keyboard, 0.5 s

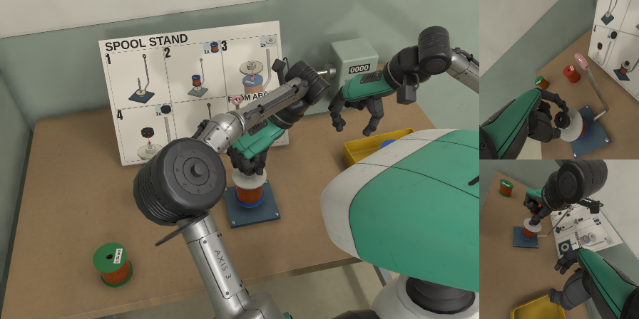R 203 617 678, 0 100 0, -90 0 44, 37, tips 15 21 124, 24 73 125, 6 73 126, -10 40 66, -22 39 60. L -13 664 625, -1 100 0, 97 1 24, 8, tips -3 -31 124, 33 -63 125, 6 -44 69, -10 -41 62, -22 -40 56. Base. Camera 795, -3 72 69, 100 5 0

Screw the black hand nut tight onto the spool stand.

R> x1 L> z2 thumb 18 -4 -1 index -14 4 -1
